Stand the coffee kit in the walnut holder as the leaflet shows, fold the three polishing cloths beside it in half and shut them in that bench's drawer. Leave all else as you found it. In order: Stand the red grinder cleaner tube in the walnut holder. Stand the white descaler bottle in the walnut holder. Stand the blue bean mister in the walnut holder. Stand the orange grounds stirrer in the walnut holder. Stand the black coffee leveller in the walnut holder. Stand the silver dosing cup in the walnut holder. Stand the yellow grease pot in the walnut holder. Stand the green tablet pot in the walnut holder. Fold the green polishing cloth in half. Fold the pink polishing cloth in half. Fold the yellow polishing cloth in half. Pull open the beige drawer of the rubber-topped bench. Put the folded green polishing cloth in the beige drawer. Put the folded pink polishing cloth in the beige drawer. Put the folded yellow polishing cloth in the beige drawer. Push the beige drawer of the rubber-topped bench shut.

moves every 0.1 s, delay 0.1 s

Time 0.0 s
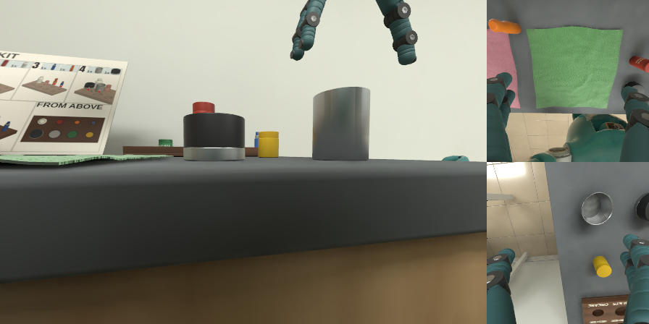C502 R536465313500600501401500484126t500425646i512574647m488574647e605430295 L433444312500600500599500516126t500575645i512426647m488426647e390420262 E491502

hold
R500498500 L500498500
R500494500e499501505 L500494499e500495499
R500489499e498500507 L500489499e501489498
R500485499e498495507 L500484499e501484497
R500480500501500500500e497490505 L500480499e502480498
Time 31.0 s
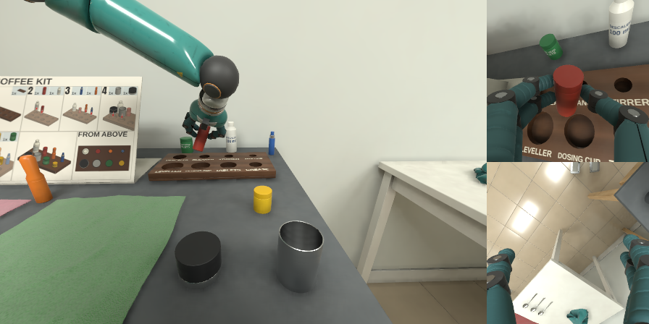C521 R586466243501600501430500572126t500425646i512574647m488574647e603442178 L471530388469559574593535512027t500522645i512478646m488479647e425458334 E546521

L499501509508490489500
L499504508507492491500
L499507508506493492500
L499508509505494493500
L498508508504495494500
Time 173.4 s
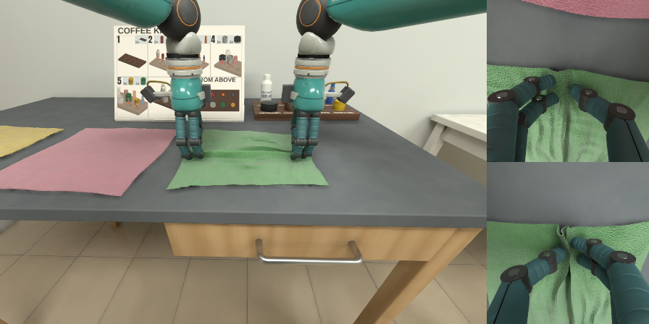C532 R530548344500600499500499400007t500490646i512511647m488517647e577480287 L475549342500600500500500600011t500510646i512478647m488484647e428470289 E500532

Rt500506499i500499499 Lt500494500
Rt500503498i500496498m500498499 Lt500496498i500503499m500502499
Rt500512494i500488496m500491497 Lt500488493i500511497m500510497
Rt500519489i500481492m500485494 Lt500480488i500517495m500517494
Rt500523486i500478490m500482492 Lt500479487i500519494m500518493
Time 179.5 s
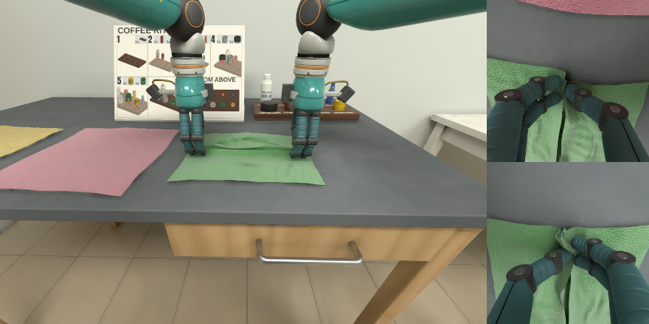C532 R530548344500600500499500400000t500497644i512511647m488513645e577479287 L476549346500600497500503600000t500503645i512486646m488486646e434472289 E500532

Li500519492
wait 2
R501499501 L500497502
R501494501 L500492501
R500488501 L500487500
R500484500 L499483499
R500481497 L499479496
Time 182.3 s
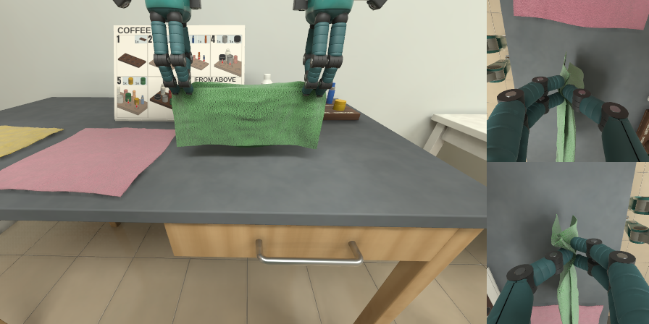C532 R529514338500600500499500400000t500498644i512511647m488512645e583462286 L475515337500600500502500600000t500502644i512488646m488489646e421451286 E500532

hold
hold
hold
hold
hold
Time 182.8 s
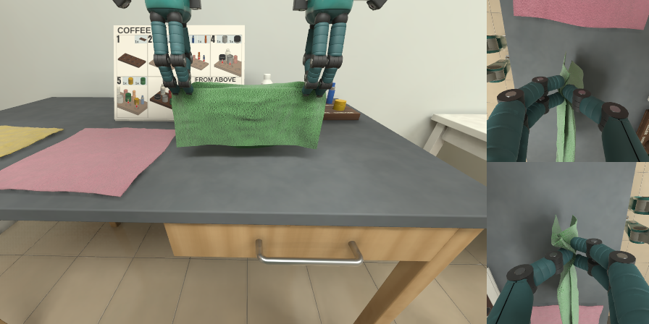C532 R529514338500600500499500400000t500498644i512511647m488512645e583462286 L475515337500600500502500600000t500502644i512488646m488489646e421451286 E500532

R500501500500501500500
hold
hold
hold
hold
hold
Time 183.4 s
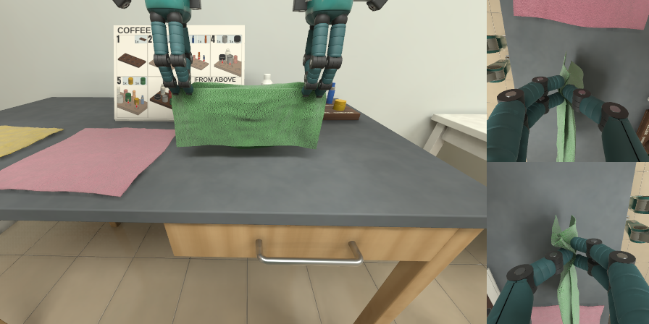C532 R529514338500600500498500400000t500498644i512511647m488512645e583462286 L475515337500600500502500600000t500502644i512488646m488489646e421451286 E500532

hold
R500504499 L500505499501500500500
R500509498501500500500 L499510498
R500515497503500500500 L499515497502500500500
R500517496504500500500 L499516496504500500500
R501518491505500499500 L499517491506500500500
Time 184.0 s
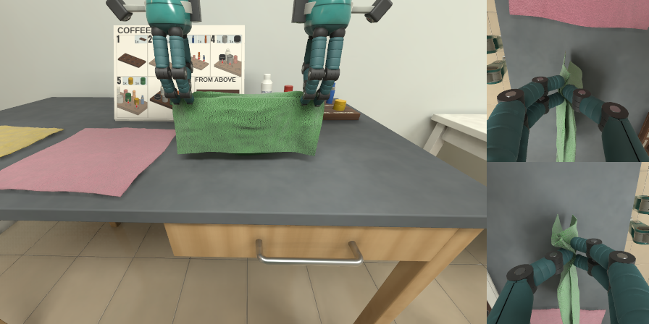C532 R529519337500600503498503400000t500498644i512511647m488512645e585464285 L475520336500600503502497600000t500502644i512488646m488489645e420453285 E500532

R500517487507500499500 L499517487507500500500
R499516484508500500500 L499516485508500500500
R500514484509500500500 L499514484509500500500
R500513484508500500500 L499512484509500500500
R499512484508500500500 L499513484508500500500
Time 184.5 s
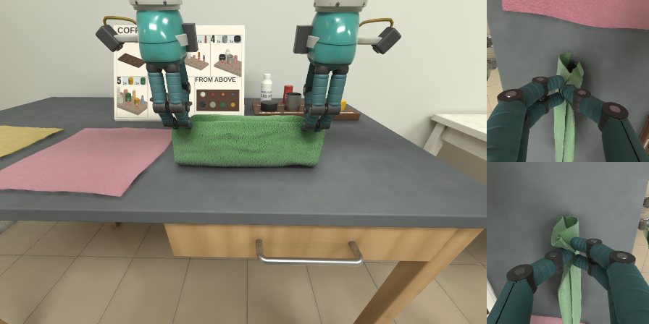C532 R529527330501598517498517402000t500498644i512511647m488512645e593468282 L475528329500598517502483598000t500502644i512488646m488489645e412454283 E500532

R499512484508500500500 L499513485508500500500
R500511484508500500500m500485494 L499511485508500500500
R500511484509500500500e509503495 L499511485509501500500
R500511485509500500500 L499511485509501500500
R499512485508500500500 L499512485508500499500e495503498
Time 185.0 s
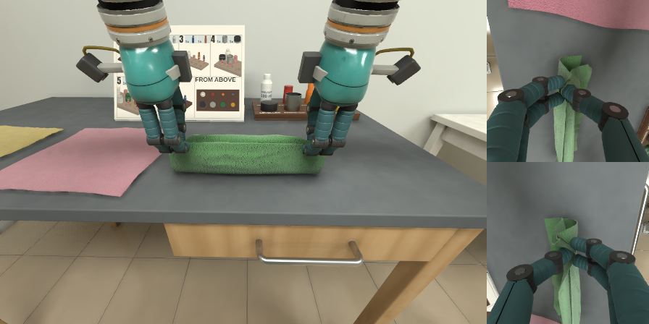C532 R529533322501594533498533406000t500498644i512511647m488512645e599471279 L474534321501594533502467594000t500502644i512488646m488489645e406455281 E500532

R499512485508500500500 L499512485508500500500
R500511485508500500500 L499511485508500500500
R500510484508500499500 L500510485508500500500
R499509485508500500500 L499510485508500500500
R499509486507500500500 L499510485507500500500
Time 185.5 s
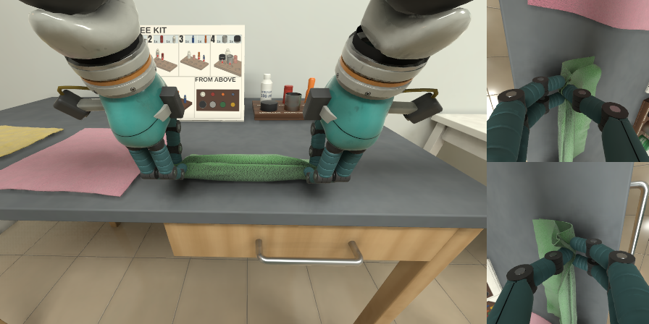C532 R528539314501588547498547412000t500498644i512511647m488512645e601476277 L474540313501588547502453588000t500502644i512488646m488489645e404459280 E500532

R499509486506500500500 L500508486507500500500
R499508485506500500500 L500507486506500500500
R500507486506500500500 L499508486506500500500
R500507486506500499500 L499508486506500500500e503511502
R499508487506500499500 L499508486506500500500e505511502
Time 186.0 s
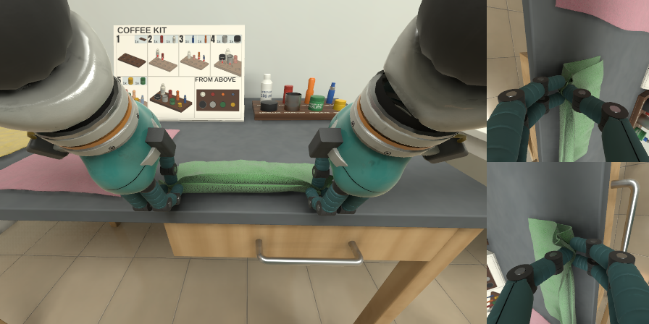C532 R528543307501582558498558418000t500498644i512511647m488512645e601482276 L473544306501582558502442582000t500502644i512489646m488489645e404465281 E500532

R499508488505500500500 L499508488506500500500
R500505490504500500500 L499506491505500500500
R500504492503500500500 L500504493503500500500
R500502496502500500500 L500501496
hold
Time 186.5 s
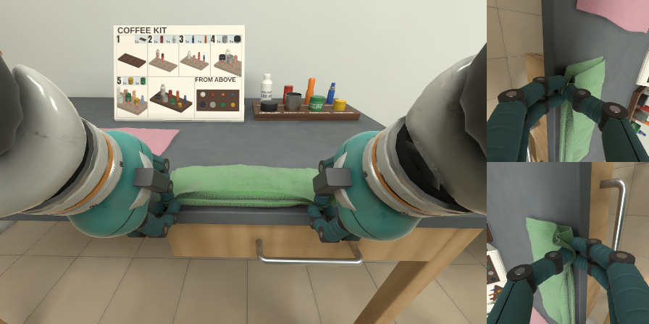C532 R527546302501577564499564423000t500498644i512511647m488512645e600487276 L473547301502577564501436577000t500502644i512489646m488489645e406471281 E500532

hold
hold
R500501498501500500500 L499502498501500500500
R499502495 L499503495
R499503494501500500500 L500503493501500500500
R500502494502500500500 L500502494502500500500
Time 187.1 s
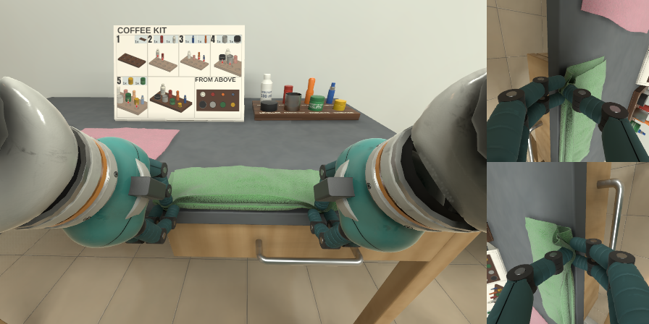C532 R527547300501576565499565424000t500498644i512511647m488512645e599489276 L473548299502576565501435576000t500502644i512489646m488489645e406473281 E500532

R500502494 L500503494502500500500
R500502495501500500500 L500502495
Lt500480487
hold
hold
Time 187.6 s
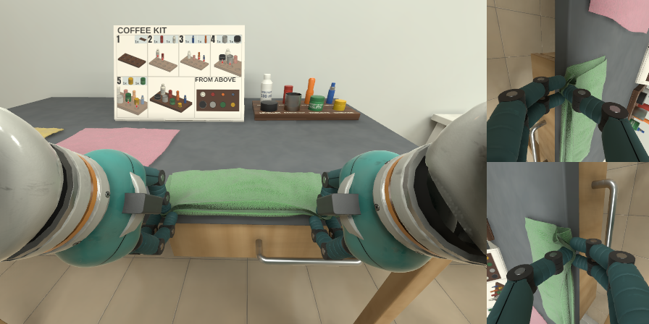C532 R527548298501575567499567425000t500498644i512511647m488512645e599491275 L473548297502575567501433575000t500502644i512489646m488489645e407475282 E500532

Rt500516490i500482492m500488495 Lt500483489i500514494m500514494
Rt500503496i500493496m500496498 Lt500497496i500505497m500504498
Rt500486501i500506499m500506501 Lt500514500i500494500m500494500
Rt500481502i500511500m500509502 Lt500519501i500490501m500490501
Rt500480503i500513501m500510502 Lt500520503i500488502m500488502
Rt500490501i500507501m500506501 Lt500510501i500493501m500493501
Rt500497500 Lt500503501i500498501
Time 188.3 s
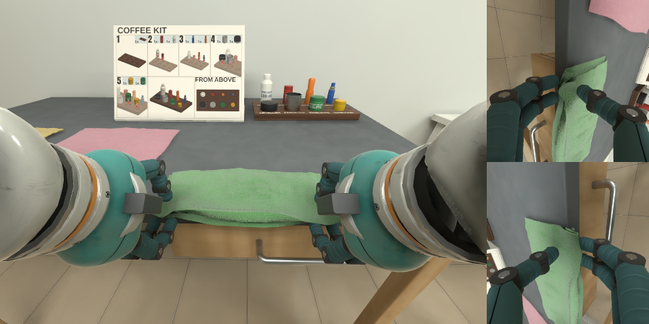C532 R527548298501575567499567425025t500478646i512520646m488520647e599491275 L473548297502575567501433575024t500521645i512480646m488480646e407475282 E500532

Rt500501500
hold
Lm500501500
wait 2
R500500497498500500500 L500500497499500500500
R500499495496500500500 L499499495496500500500
R499498493495500500500 L499498493494500500500
R499497492494500500500 L500497492494500500500
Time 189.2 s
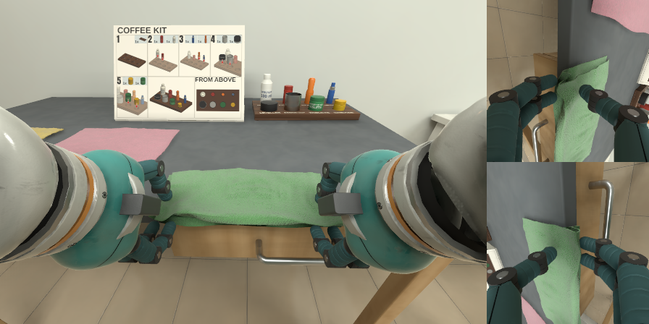C532 R527547297501576565499565424026t500478646i512521647m488521647e599490275 L473548296502576565501435576026t500522646i512479647m488479646e407475281 E500532

R499497492494500500500 L500498492494500500500e500491501
R500497492494500500500 L500498493494500500500
R500498492493500500500 L500497492493500500500
R500496492492500500500 L499496493493500500500
R500492495491500500500 L499492495491500501500
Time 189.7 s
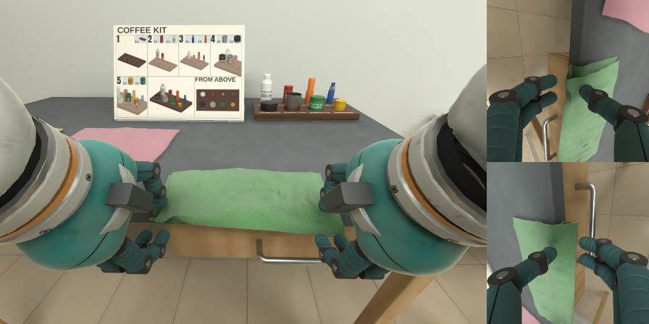C532 R527546293501582557499557418026t500478646i512521647m488521647e599488276 L473547292502583556501444583026t500522646i512479647m488479646e406471281 E500532

R500487498490500500500 L500488497490500501500
R500484500489500500500 L500484500489500500500
R500482500488500500500 L500482501488500500500
R500481502488501500500 L500481501488500500500
R500481505488500500500t500499500i500501500m500501500 L500481504488500500500t500501500i500499500m500498501
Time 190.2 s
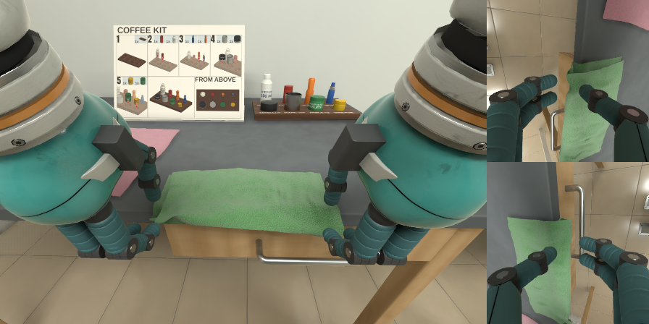C532 R527540290501591540499540409026t500478646i512521647m488521647e601480277 L472541290501591541502459591026t500522646i512479647m488479646e402461279 E500532

R500483517488500501500 L500483516488500500500e497480496
R500485532489500501500t500497500i500502500m500502500 L500484529489499500500t500502500i500497500m500497500e500483497
R500488542491500500500i500502500 L500487539490499500500
R500489547493499500500t500497500i500503500m500503500 L500488545492500500500t500503500i500497500m500497500
R500492547494499500500 L500492547493500500500m500498500
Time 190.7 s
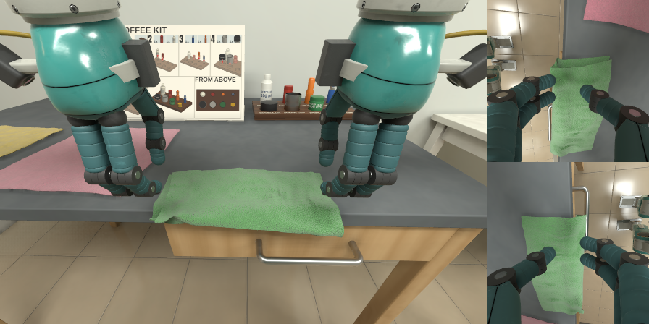C532 R527530302500598519498519402030t500476646i512523647m488523647e601472278 L472531300501598519501481598030t500524646i512477647m488477647e401452278 E500532

R500492548495499500500t500497500i500503500m500503500 L500491547494499500500t500503500i500497500m500497500
R500492548495500500500 L500491546494499501500
R501492547494500500500t500497500i500503500m500503500 L500491546494500501500t500503500i500497500m500497500
R501492542495500500500 L500492542494500500500
R501493538496500500500t500498500i500502500 L499493537495499500500m500498500
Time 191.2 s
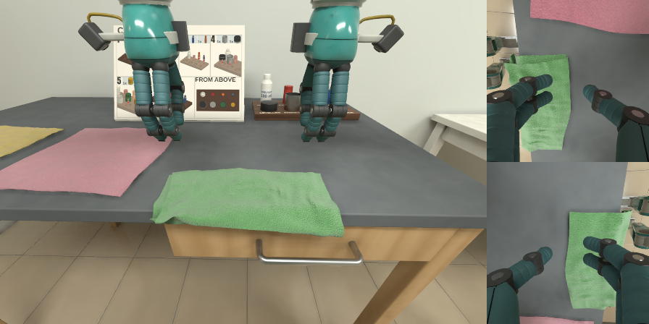C532 R527526327500600506499506400038t500472646i512527647m488527647e590470283 L473527325500600506501494600037t500528646i512473647m488473647e411454283 E500532

R501494532497500500500 L499495530496499500500
R500495526498500500500m500501500 L500495525497500500500t500501500i500499500
R500497519498500500500 L500496518
R501498512 L500498512499500500500
R501499505
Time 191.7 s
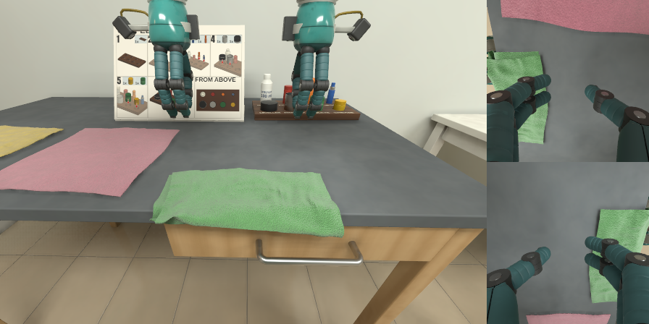C532 R527523343500600499500499400041t500470646i512528647m488529647e577469287 L473524340500600498500502600041t500530646i512472647m488471647e423457287 E500532

L499500501
R500500500
hold
hold
B500502500
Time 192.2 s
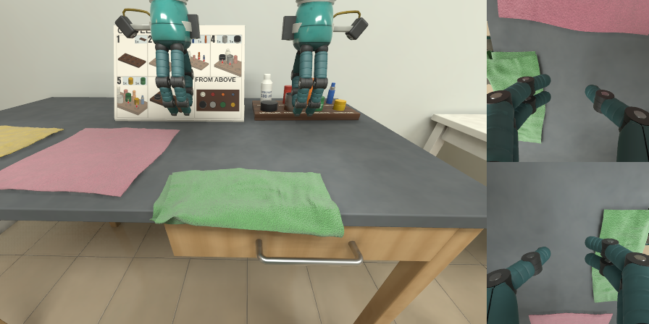C532 R527523344500600499500499400041t500470646i512529647m488529647e576468288 L473524342500600497500503600041t500530646i512471647m488471647e424458287 E500532

B500505500
B500510500
B500514499
B500517499
B500520499
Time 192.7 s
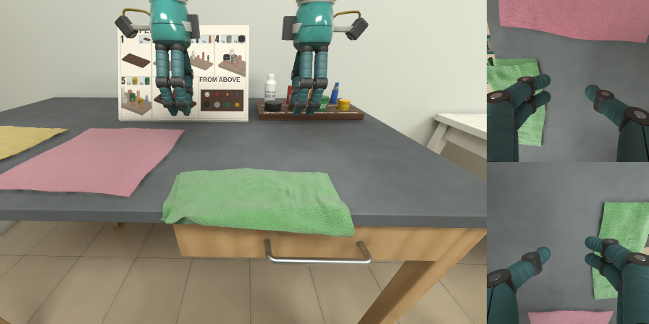C532 R527523344500600499500499400041t500470646i512529647m488529647e577468288 L473524342500600497500503600041t500530646i512471647m488471647e425458287 E500532

B500524499
B501527499
B501529499
B500532499
B500534498
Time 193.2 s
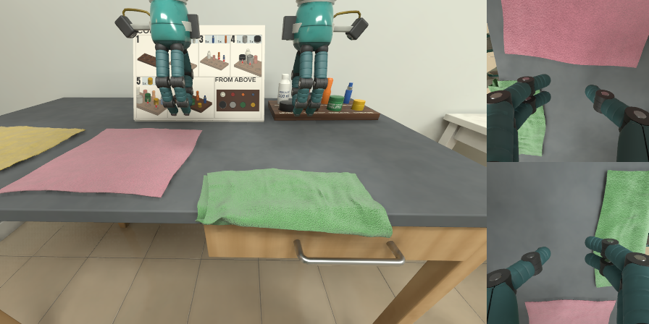C532 R527523344500600499500499400041t500470646i512529647m488529647e578468288 L473524342500600497500503600041t500530646i512471647m488471647e426457287 E500532

B500536498
B500537498
B500538499
B501539499
B501539498
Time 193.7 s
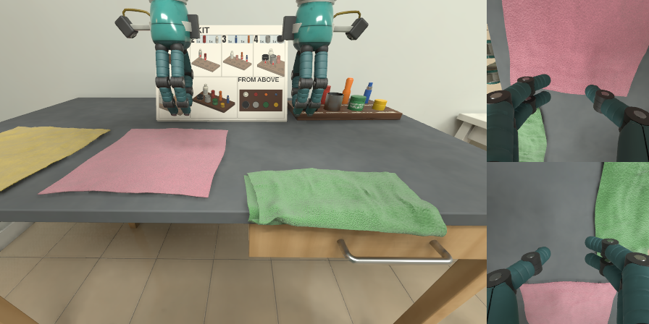C532 R527523344500600499500499400041t500470646i512529647m488529647e578468288 L473524342500600497500503600041t500530646i512471647m488471647e426458287 E500532

L500500501 B500538498
B500537499
B500536499
B501534498
B501532498
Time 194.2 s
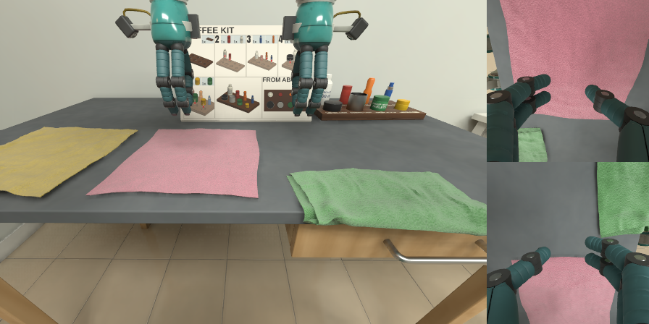C532 R527523344500600499500499400041t500470646i512529647m488529647e578468288 L473524342500600497500503600041t500530646i512471647m488471647e426458287 E500532

B500530499
B500528499
B500525499
B500522499
B500518499
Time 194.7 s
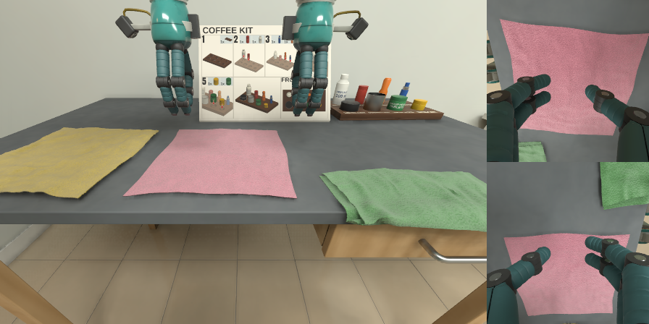C532 R528523344500600499500499400041t500470646i512529647m488529647e576468288 L473524342501600497500503600041t500530646i512471647m488471647e424458287 E500532

B500515499
B500511500
B500507500
hold
hold
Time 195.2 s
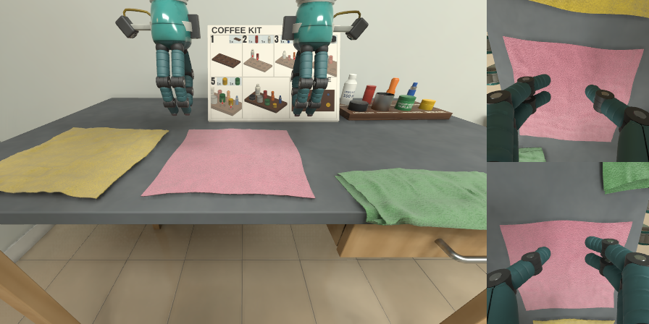C532 R528523344500600499500499400041t500470646i512529647m488529647e577468288 L473524342501600497500503600041t500530646i512471647m488471647e425458287 E500532

hold
hold
hold
R498504500 L499505500
R498510500 L498510501
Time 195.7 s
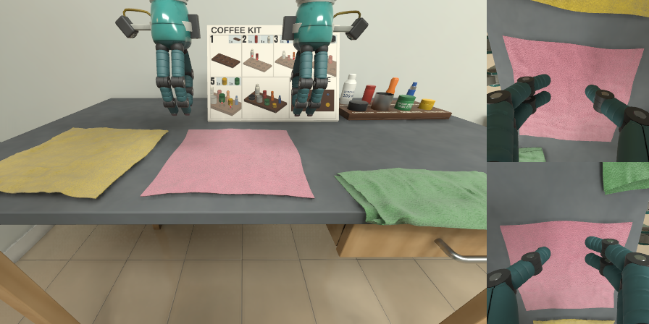C532 R527523344500600499500499400041t500470646i512529647m488529647e576468288 L473524342500600497500503600041t500530646i512471647m488471647e424458287 E500532

R497516500 L496516501
R495519500500501500500 L495519501500501500500
R493524500 L494525501
R492528500 L494528502
R493529500500501500500 L494528502500501500500
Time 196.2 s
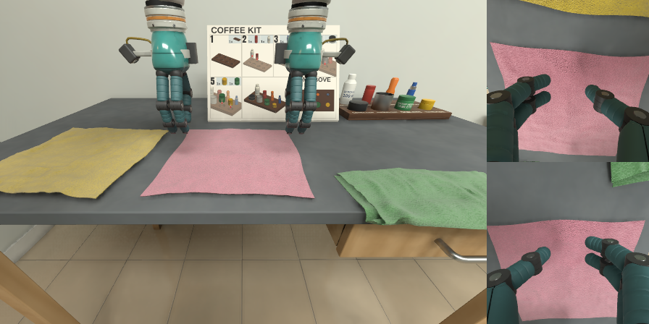C532 R525533344500600499499499400041t500470646i512529647m488529647e574473288 L470534343500600497501503600041t500530646i512471647m488471647e423462287 E500532

R493525499 L495526501
R496521499 L496522501
R498517500 L497517501
R499514500 L499514500
R499511500 L500511500
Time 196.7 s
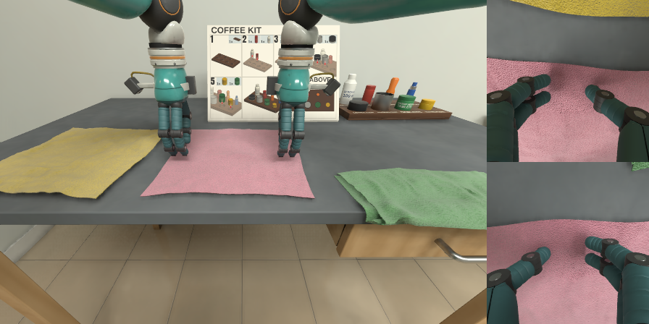C532 R522545344500600499498499400041t500470646i512529647m488529647e571480287 L468546343500600497502503600041t500530646i512471647m488471647e424470287 E500532

R500507500 L500508500
R500505500 L500505500
R500503500 L500503500
Li500500499
hold
